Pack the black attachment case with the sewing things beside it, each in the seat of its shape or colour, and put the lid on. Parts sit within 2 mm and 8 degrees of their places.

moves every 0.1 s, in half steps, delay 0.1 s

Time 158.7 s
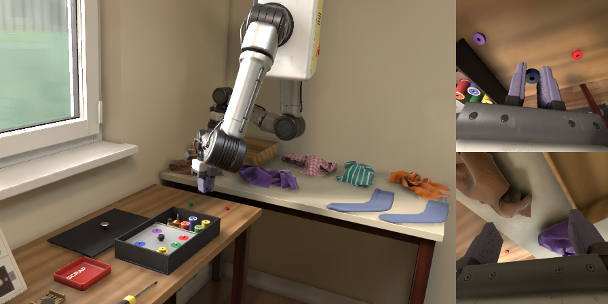C515 R500613727499600500580501560094e566588684 L486637620500600500583500555019e501577541

L449500400
L449500402
L449500402e481444428
L447500400
L447500400
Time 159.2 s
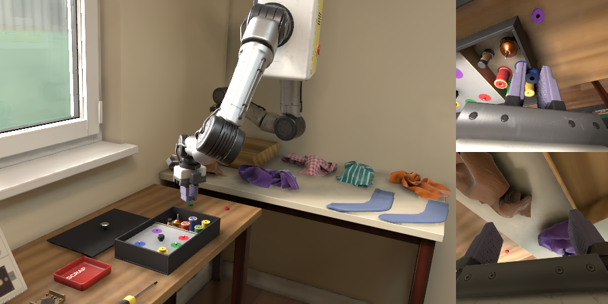C515 R500613727499600500580501560094e566588684 L473637595500600500583500555019e497564522

L449500400
L449500402
L449500402
L447500402
L449502402
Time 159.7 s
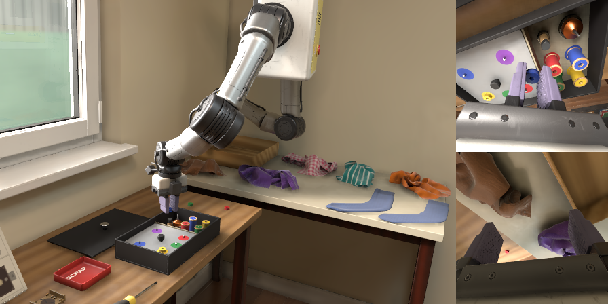C515 R500613727499600500580501560094e566588684 L459637570500600500583500555019e495550509

L449504400
L451508402
L453514408
L463522427
L474528448
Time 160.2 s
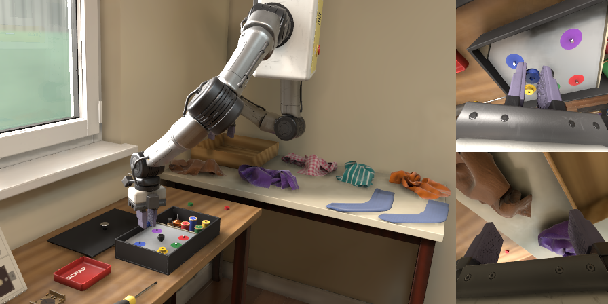C515 R500614727499600500580501560094e566588684 L447640546500600500583500555019e494542504

L486528475
L495522492
L500512500
L502504500498500500500
hold
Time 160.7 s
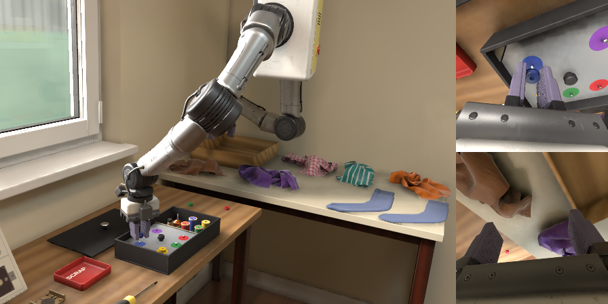C515 R500613727499600500580501560094e566588684 L445645543500600500583500555019e494544506

hold
L500510500
L500520500
L500522500502500500500
L500516500
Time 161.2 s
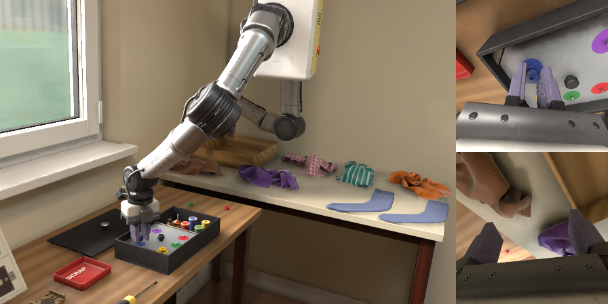C515 R500613727499600500580501560094e566588684 L445648543500600500583500555019e494546507

L500514500
L500512500
L500508500
hold
hold
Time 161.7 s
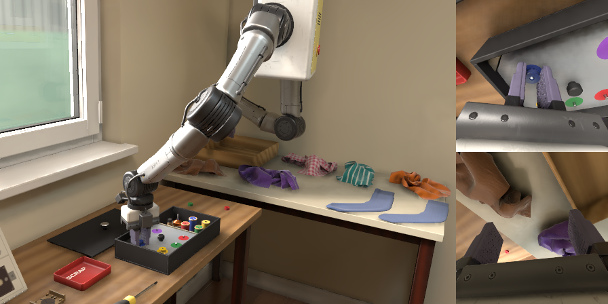C515 R500613727499600500580501560094e566588684 L445650543500600501583500555019e494548508

L500500500500500500517
hold
hold
hold
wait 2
L500498500
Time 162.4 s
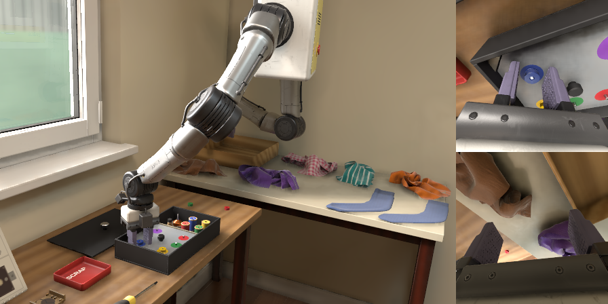C515 R500613727499600500580501560094e566588684 L445650543500600501583500555036e494548508

L500484500
L500468500
L500458502
L503458512500500500510
L509468535
